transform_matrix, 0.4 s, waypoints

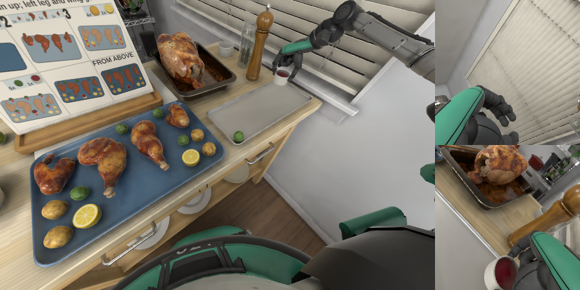R 594 -406 91, 0 0 -100, 82 57 0, 31, tips 15 15 124, 14 77 125, 7 45 63, -10 42 56, -22 42 51. L 522 140 381, 60 -62 -51, -37 34 -86, 14, tips 15 -32 124, 24 -62 125, 6 -61 125, -10 -40 66, -21 -39 60. Base. Head -14 49. Camera 117 -20 411, 55 -16 -82, -25 -97 2
right matrix: -0.573 0.820 0.004 0.594 0.820 0.573 -0.001 -0.406 -0.003 0.003 -1.000 0.091; gripper: 0.031; thumb: 0.015 0.015 0.124; index: 0.014 0.077 0.125; middle: 0.007 0.045 0.063; ring: -0.010 0.042 0.056; little: -0.022 0.042 0.051
left matrix: -0.706 -0.371 0.603 0.522 -0.708 0.344 -0.617 0.140 0.022 -0.862 -0.506 0.381; gripper: 0.014; thumb: 0.015 -0.032 0.124; index: 0.024 -0.062 0.125; middle: 0.006 -0.061 0.125; ring: -0.010 -0.040 0.066; little: -0.021 -0.039 0.060
base: 0.000 0.000 0.000
head: -0.250 0.864

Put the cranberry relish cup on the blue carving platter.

right matrix: -0.746 0.666 0.007 0.549 0.666 0.746 -0.002 -0.327 -0.007 0.003 -1.000 0.151; gripper: 0.016; thumb: 0.016 0.050 0.114; index: 0.019 0.042 0.114; ring: -0.010 0.042 0.057; little: -0.021 0.042 0.051
left matrix: -0.706 -0.371 0.603 0.521 -0.708 0.344 -0.617 0.141 0.021 -0.863 -0.506 0.381; index: 0.024 -0.061 0.125; middle: 0.006 -0.062 0.125
